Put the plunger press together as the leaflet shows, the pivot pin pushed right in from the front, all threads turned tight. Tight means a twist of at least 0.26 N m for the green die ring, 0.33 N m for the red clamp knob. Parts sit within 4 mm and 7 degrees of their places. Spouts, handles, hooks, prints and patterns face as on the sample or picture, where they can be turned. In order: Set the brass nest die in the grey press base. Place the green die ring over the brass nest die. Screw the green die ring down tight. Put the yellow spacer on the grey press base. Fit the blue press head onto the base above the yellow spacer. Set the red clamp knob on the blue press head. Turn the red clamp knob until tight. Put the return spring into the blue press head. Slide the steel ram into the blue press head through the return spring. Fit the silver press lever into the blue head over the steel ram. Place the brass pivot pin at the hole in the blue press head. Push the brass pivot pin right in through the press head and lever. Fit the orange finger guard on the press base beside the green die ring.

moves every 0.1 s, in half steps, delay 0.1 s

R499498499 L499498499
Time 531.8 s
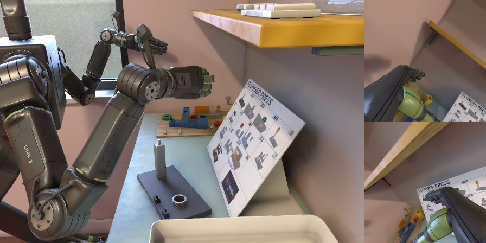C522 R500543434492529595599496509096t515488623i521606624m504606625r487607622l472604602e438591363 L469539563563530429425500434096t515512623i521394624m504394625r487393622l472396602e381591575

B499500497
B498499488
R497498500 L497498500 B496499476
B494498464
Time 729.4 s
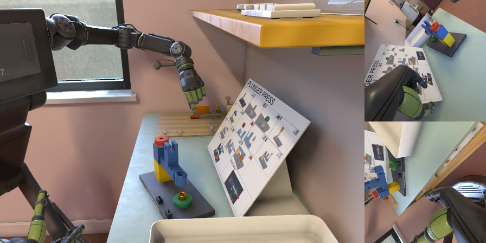C522 R432600375506483598544589513096t515488623i521606624m504606625r487607622l472604602e349580356 L508587502519598497487505599021t515478624i515428626m506456575r490460566l479461560e437527568

L538542583502508490500
L540548578502510490500
L540554570502510490500
L536558560502508493500e525548468
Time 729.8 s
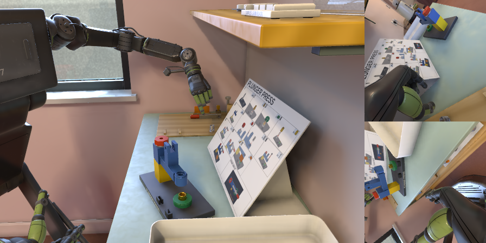C522 R432600375506483598544589513096t515488623i521606624m504606625r487607622l472604602e349580356 L517597521526597496494506600021t515478624i515428626m506456575r490460566l479461560e437532567

L526548539502506493500
L515532519
L507516507
hold
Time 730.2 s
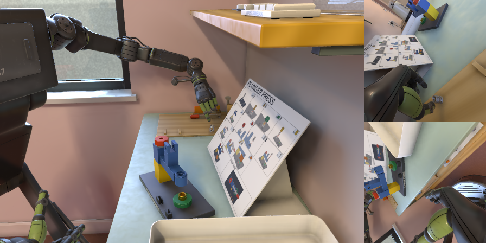C522 R432600375506483598544589513096t515488623i521606624m504606625r487607622l472604602e349580356 L524607530530595494499506600021t515478624i515428626m506456575r490460566l479461560e441541561

L497496500
hold
hold
R500498497 L494496500 B499502498
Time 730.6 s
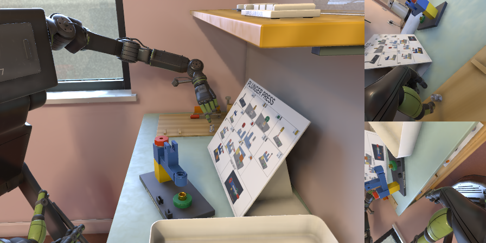C522 R432600375506483598544589513096t515488623i521606624m504606625r487607622l472604602e349580357 L524608530530595495498506600021t515478624i515428626m506456575r490460566l479461560e442541561

R503498492500498500500 L492496500500498500500 B499505495
R504498490500496500500 L487496501500496500500 B498509492
R506498489500496500500 L484498501500496500500 B497511490
R507498490500496500500 L483500503500496500500 B497512490
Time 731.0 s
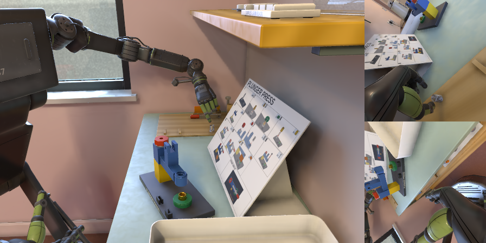C522 R432600374506483598544589513096t515488623i521606624m504606625r487607622l472604602e350579358 L524608530530595495498506600021t515478624i515428626m506456575r490460566l479461560e442540563

R504498490500496500500 L484498501 B498511491
R503498492 L487498498500498500500 B498508492
R500500492 L492496497 B499504495
hold
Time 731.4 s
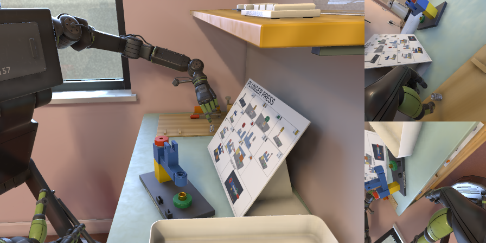C522 R432600375506483598544589513096t515488623i521606624m504606625r487607622l472604602e352578362 L524608530530595495499506600021t515478624i515428626m506456575r490460566l479461560e444538568

hold
hold
hold
hold
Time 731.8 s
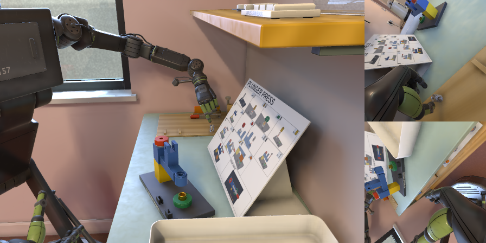C522 R432600374506482598544589513096t515488623i521606624m504606625r487607622l472604602e352578362 L524608530530595495499505600021t515478624i515428626m506456575r490460566l479461560e444537569

L500506500
L503518500
L507532499
L511538500
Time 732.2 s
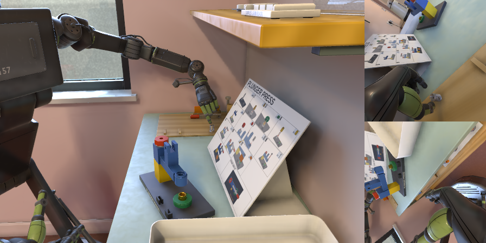C522 R432600374506483598544589513096t515488623i521606624m504606625r487607622l472604602e352578362 L525610530530595495499506600021t515478624i515428626m506456575r490460566l479461560e444539567

L508534500
L504522499
L500510500501498499500
hold
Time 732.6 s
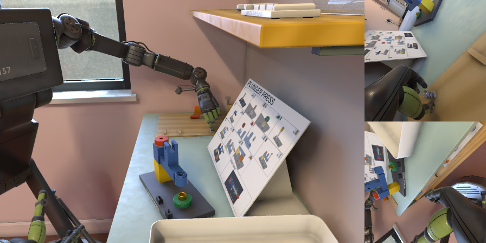C522 R432600374506483598544589513096t515488623i521606624m504606625r487607622l472604602e352578362 L527618530530595495499506600021t515478624i515428626m506456575r490460566l479461560e447545563

hold
Lt500494500i500506500
hold
Li500506500
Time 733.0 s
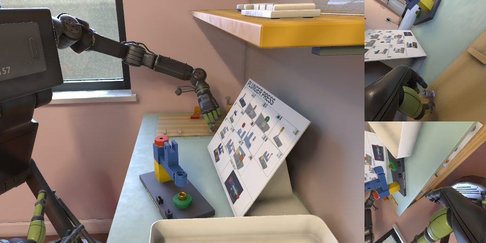C522 R432600374506483598544589513096t515488623i521606624m504606625r487607622l472604602e352578362 L527618530530595495498505600020t515477624i515429626m506456574r490460566l479461560e447546563

Lt500496500i501506500
Lt500496500i501506500
Lt500496500i501506500
Lt500496500i500506500
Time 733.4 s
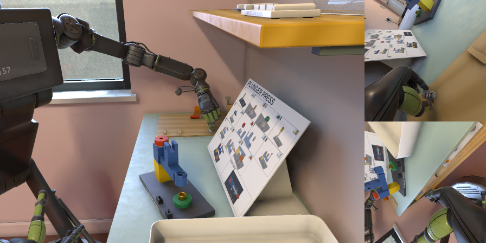C522 R432600374506483598544589513096t515488623i521606624m504606625r487607622l472604602e352578362 L527618530530595495498505600009t515471624i516437626m506456574r490460566l479461560e447546563

Lt500497499i500505498m500500499
Lt501492498i501508497m500500497r500500498l500500498
Lt501488496i502511495r500500497l501500497
Lm500500497
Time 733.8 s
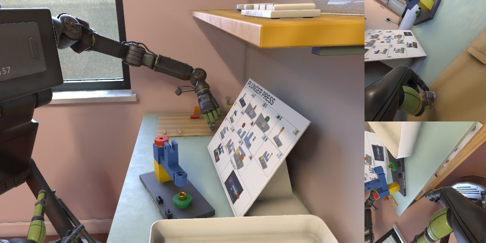C522 R432600374506483598544589513096t515488623i521606624m504606625r487607622l472604602e352578362 L527618530530595495498505600008t515471625i516440625m506456573r490460566l479461559e447546563

Lt501487497i502511497m500500497r500500497l501499497
Lt501488497m500500497r500500497
Lm500500497r500500497l500500498
Lm500500497r500500497l500500498
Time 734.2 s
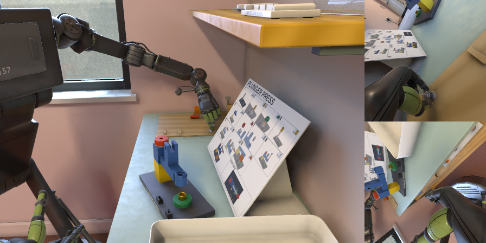C522 R432600374506483598544589513096t515488623i521606624m504606625r487607622l472604602e352578362 L527618530530595495498505600006t515469624i516439626m507456570r490460562l479460555e447546563

hold
Li501512496m500500497r500499497l500499498
L499496499
L497494497m500500497l500499498
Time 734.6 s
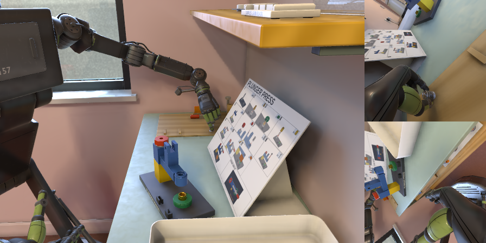C522 R432600374506483598544589513096t515488623i521606624m504606625r487607622l472604602e352578362 L527618530530595495498505600006t515469624i516440626m507456566r491460558l479460553e447546563

Lr499499499
L499496499
hold
Lm500499499r500499499l500499499
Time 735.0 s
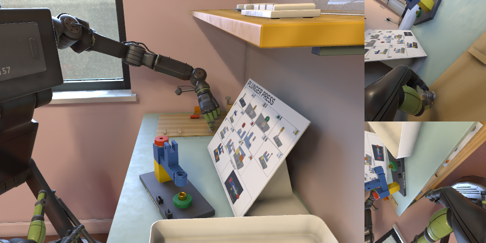C522 R432600374506483598544589513096t515488623i521606624m504606625r487607622l472604602e352578362 L527618530530595495498505600006t515469624i515440626m507456564r490459557l478459551e447545563

L497488497
L496472493
L492450480500498500500
L488428464500494500500
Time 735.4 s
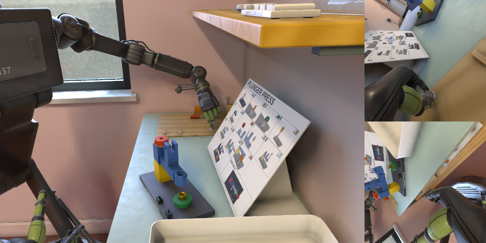C522 R432600374506483598544589513096t515488623i521606624m504606625r487607622l472604602e352578362 L527614529530595496498505600007t515469624i515440626m507455563r490458556l478458551e446544564

L482418447499492499500
L480416433499492499500
L478420426500494500500
L477426422500494500500
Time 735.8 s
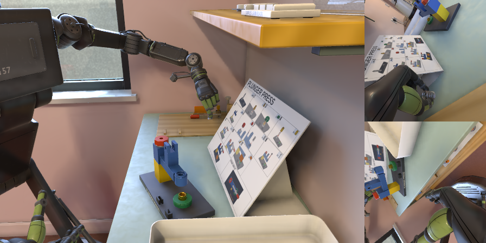C522 R432600374506483598544589513096t515488623i521606624m504606625r487607622l472604602e352578362 L524597517530595497493505600007t515469624i515440626m507455563r490458556l478458551e444534570

L476432418499492501500
L474436413499492501500
L474440411499492501500
L475444408500492500500e526508478
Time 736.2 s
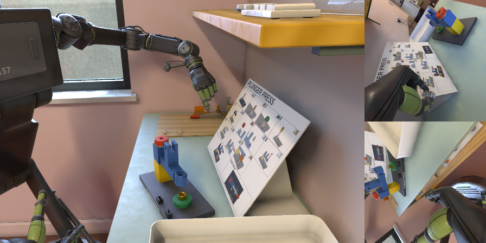C522 R432600374506483598544589513096t515488623i521606624m504606625r487607622l472604602e352578362 L519583499530595499487505599007t515469624i515440626m507455563r490458556l478458551e445530570

L473448406500492500500e530514471
L472452405499492501500
L473456403499492501500
L473460403499492499500
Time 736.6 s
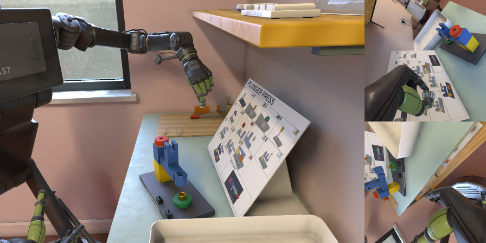C522 R432600374506483598544589513096t515488623i521606624m504606625r487607622l472604602e352578362 L513573478530595501481504598007t515469624i515440626m507455563r490458556l478458551e451533563

L472464402499494499500
L470470398500494500500
L470476398500492500500
L470480398500492500500
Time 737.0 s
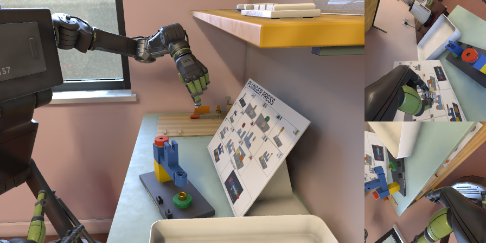C522 R432600374506482598544589513096t515488623i521606624m504606625r487607622l472604602e352578362 L508566457530595503476504597007t515469624i515440626m507455563r490458556l478458551e461540549

L470488398500492500500
L470498398500492500500
L470508398500494500500
L472518399499494499500
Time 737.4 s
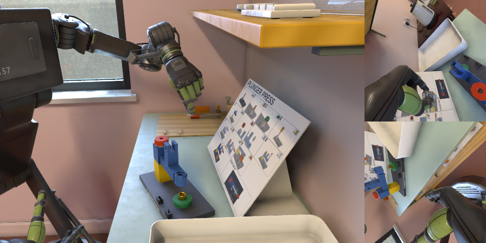C522 R432601374506482598544589513096t515488623i521606624m504606625r487607622l472604602e352578362 L502565434530595505470504595007t515469624i515440626m507455563r490458556l478458551e469544528

L473534406499492499500
L474550413500492500500
L477566428500494500500e488526433
L482576445499494499500
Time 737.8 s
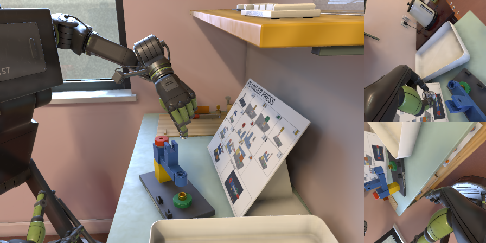C522 R432601374506482598544589513096t515488623i521606624m504606625r487607622l472604602e352578362 L497574414529595507465503594007t515469624i515440626m507455563r490458556l478458551e469549508

L488572464499494499500
L493556482
L497534494
L499514501
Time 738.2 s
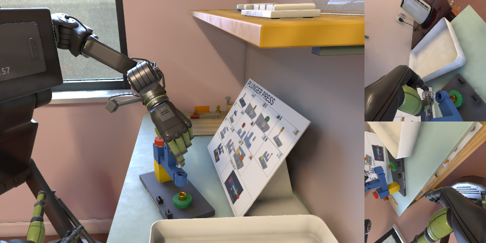C522 R432601374506482598544589513096t515488623i521606624m504606625r487607622l472604602e352578362 L495588407529595508462504592007t515469624i515440626m507455563r490458556l478458551e466555500

hold
hold
L500496503500498500500t500488497r500499500
hold
hold
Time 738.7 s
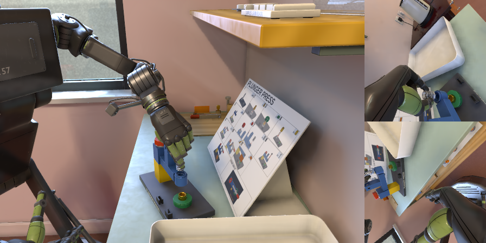C522 R432601374506482598544589513096t515488623i521606624m504606625r487607622l472604602e352578362 L495589407529595508462504592007t515469624i515440626m507455563r490458556l478458551e465556500

L500502503
L500508503
L499510504
L500510503
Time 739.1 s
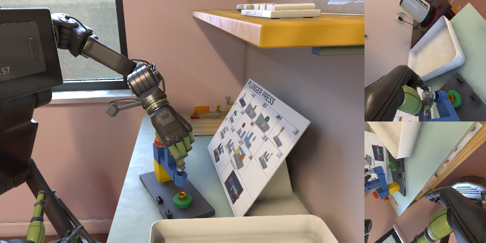C522 R432601374506482598544589513096t515488623i521606624m504606625r487607622l472604602e352578362 L495590407529595508461504592007t514469625i515440626m507455563r490457556l478458551e465557500

L500510503
L500512503
hold
hold
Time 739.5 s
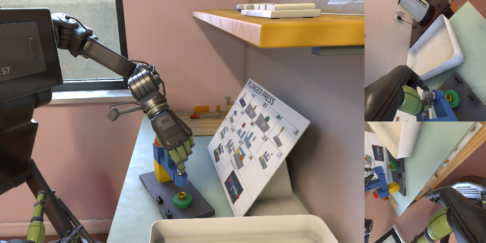C522 R432601374506482598544589513096t515488623i521606624m504606625r487607622l472604602e352578362 L495593407529595508461504592007t514469625i515440626m507455563r490457556l478458551e464558500

hold
hold
L497498503
L499498504
hold
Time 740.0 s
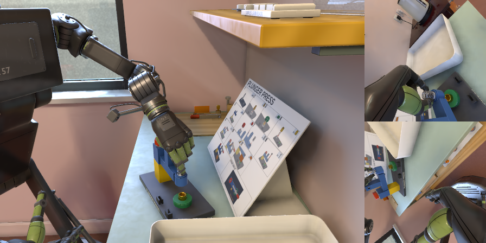C522 R432601374506482598544589513096t515488623i521606624m504606625r487607622l472604602e352578362 L495593407529595508461504592007t514469625i515440626m507455563r490457556l478458551e464558501

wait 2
Lt501494498i501506498
Lt500499500i500501500
Lt500502500i500498500
Lt500504500i500496500
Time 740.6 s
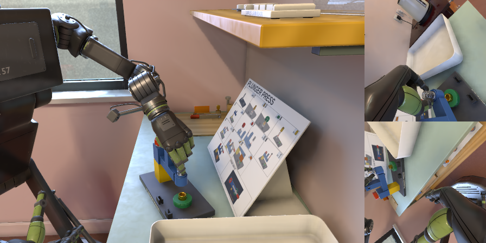C522 R432601374506482598544589513096t515488623i521606624m504606625r487607622l472604602e352578362 L495593407529595508461504592009t514470625i515439626m507455563r490457556l478458551e464558501

Lt500509500i499490500m500500502r500501502l500501501
Lt501507500m500499504r500502504l501503503
Lt501503500i500495500m500501505r500501503l500501504
Lm500502507r500501506l500501503
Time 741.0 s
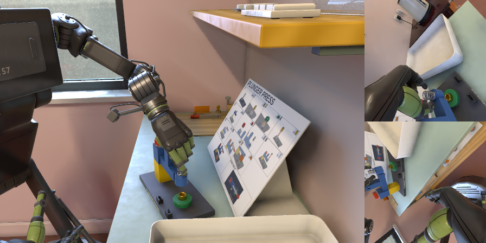C522 R432601374506482598544589513096t515488623i521606624m504606625r487607622l472604602e352578362 L495593407529595508461504592021t515478625i515429626m507455565r490459559l478460553e464558501

Lm500501506l500501506
Lm499499503r500501505
L496490501m499500502r500500502
L492476500m500500502r500500502
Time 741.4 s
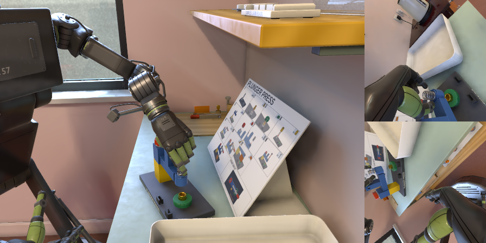C522 R432601374506482598544589513096t515488623i521606624m504606625r487607622l472604602e352578362 L495593407529595508461504592020t515477625i515430626m506456571r490460565l478461559e464558501

L489456503500498503500m500500502l501500501
L487440507500492503500m500500502
L488428522499482504500t500505500i500495500
L492422544496472507500
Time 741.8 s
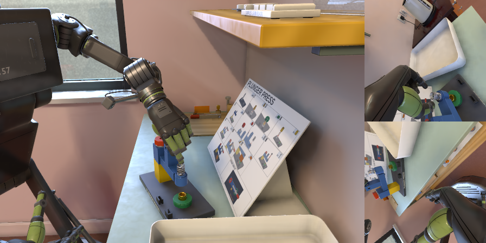C522 R432601374506482598544589513096t515488623i521606624m504606625r487607622l472604602e352578362 L492583408527596509457503590020t515477625i515429626m506456574r490460566l479461560e466555500

L502426565496466507500e517474529
L509438581496464507500
L516450591494464508500
L520462595494464508500
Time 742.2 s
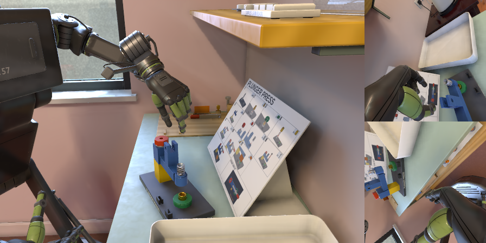C522 R432601374506482598544589513096t515488623i521606624m504606625r487607622l472604602e352578362 L493569422520597511436504577026t515482625i515425626m506456574r490460566l479461560e469551505

L523472598494464508500
L524478599494464506500
L525486601494464506500
L525490601493464507500
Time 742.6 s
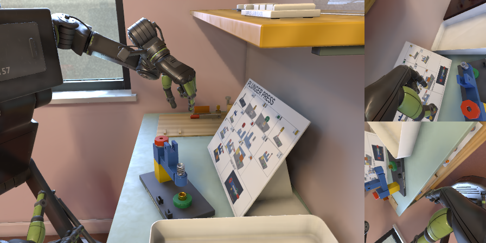C522 R432601374506482598544589513096t515488623i521606624m504606625r487607622l472604602e352578362 L498563443512599511418504557027t515482625i515425626m506456574r490460566l479461560e468550519

L527492599491464506500
L527496599493464504500
L527500599493464504500e478486572
L528500598491466503500
